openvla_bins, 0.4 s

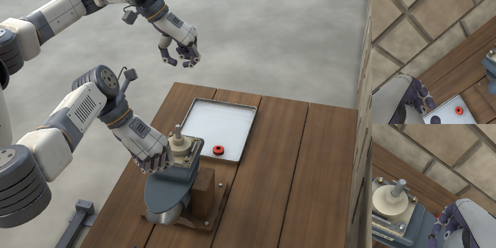R -71 98 1155, 3 78 62, 90 25 -35, 0, tips 18 35 107, 19 56 108, 7 45 64, -10 43 57, -22 42 52. L -14 -142 1346, 3 78 62, -95 -16 25, 5, tips 18 -33 106, 18 -61 107, 6 -43 74, -10 -40 66, -21 -39 60. Base. Camera 1012, -3 -78 -62

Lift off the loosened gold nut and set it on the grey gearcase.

128 153 134 127 109 113 0 128 129 127 128 127 128 128 128 128 128 128 127 129 128 127 128 128 128 128 128 128 13 128 128 128 128 128 128 128 128 128 128 128 128 128 128 128 128 128 128
